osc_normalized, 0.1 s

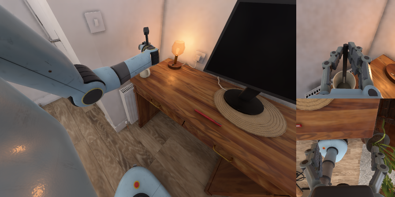R 515 -241 180, 0 0 -100, 0 -100 0, 104. L 584 559 219, 53 84 -13, 84 -54 0, 11. Camera 127 56 461, 47 47 -74, 71 -71 0

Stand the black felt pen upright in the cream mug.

[0.000, 0.000, 0.000, 0.000, 0.000, 0.000, -1.00, 0.017, 0.020, -0.084, -0.040, 0.032, -0.001, 1.00]
